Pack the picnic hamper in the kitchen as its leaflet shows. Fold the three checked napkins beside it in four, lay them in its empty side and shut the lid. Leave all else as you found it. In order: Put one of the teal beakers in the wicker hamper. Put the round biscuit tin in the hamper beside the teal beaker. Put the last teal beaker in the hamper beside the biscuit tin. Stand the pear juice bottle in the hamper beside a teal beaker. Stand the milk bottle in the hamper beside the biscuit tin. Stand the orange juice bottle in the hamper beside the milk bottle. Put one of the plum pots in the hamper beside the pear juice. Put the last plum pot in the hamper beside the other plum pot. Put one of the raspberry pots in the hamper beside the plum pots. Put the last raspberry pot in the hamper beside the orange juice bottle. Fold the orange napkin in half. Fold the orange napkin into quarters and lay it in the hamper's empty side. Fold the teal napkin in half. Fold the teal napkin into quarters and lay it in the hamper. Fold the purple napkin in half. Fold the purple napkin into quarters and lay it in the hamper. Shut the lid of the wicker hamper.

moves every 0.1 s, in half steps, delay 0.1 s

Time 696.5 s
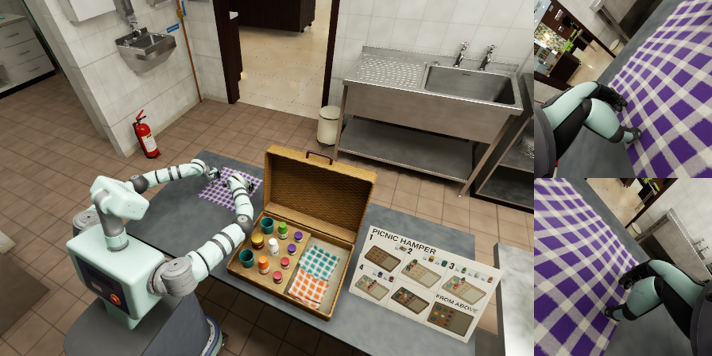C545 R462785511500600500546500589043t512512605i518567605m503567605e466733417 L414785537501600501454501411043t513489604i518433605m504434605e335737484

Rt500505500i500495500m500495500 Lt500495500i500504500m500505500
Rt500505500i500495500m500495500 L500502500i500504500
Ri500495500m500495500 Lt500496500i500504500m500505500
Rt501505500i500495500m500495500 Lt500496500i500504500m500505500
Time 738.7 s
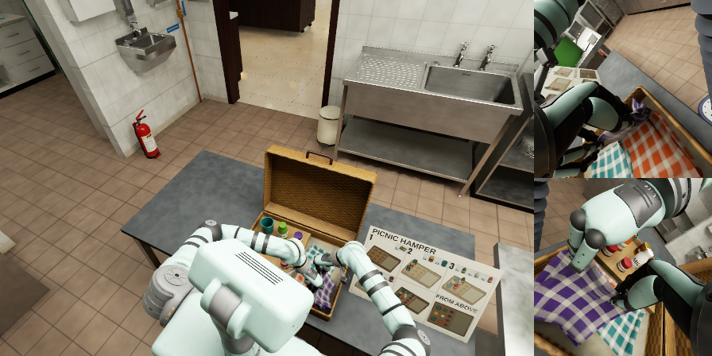C545 R542760383500600500411500546000t513529605i519541605m503542606e588715305 L533760364500600500411500546000t513470605i519458605m503458606e443704389

hold
hold
R494500499 L493500501
R490504503 L488504502
R485508507 L485508504
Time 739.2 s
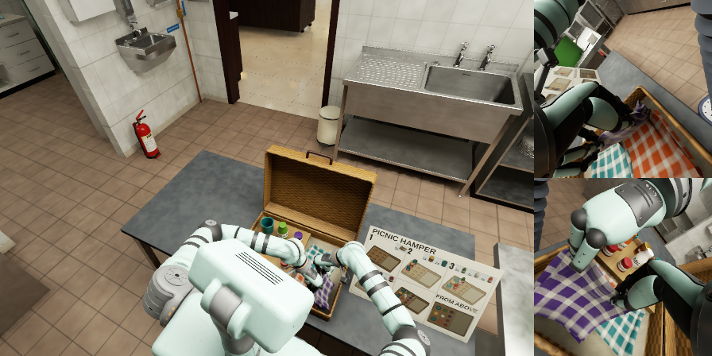C545 R542760383500600500411500546000t513529605i519541605m503542606e588715305 L533760365500600500411500546000t513470605i519458605m503458606e442704389

R481508508 L482510507
R481510508 L479512506
R481512508500500500500 L479512506
R481512508 L481512508
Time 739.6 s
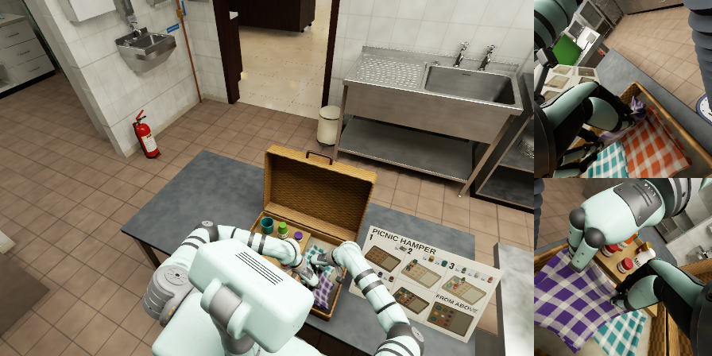C545 R539763385500600500411500546000t513529605i519541605m503542606e585717308 L529763366500600500411500546000t513470605i519458605m503458606e439705389

R482512507 L482512507
R484512505 L484514505
R485514507 L484516505
R485516507 L484516505
